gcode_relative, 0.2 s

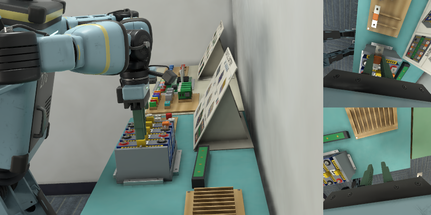R 376 -330 207, 0 -2 -100, -10 -99 2, 24. L 362 118 156, 1 0 -100, 100 -9 1, 20. Base. Camera 440 -1474 572, -1 97 -26, 100 -1 -9

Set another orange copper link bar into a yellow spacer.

T2 G91 G1 X-15.3 Y-44.6 Z3.4 A0.0 B0.0 C-0.3 S15.1
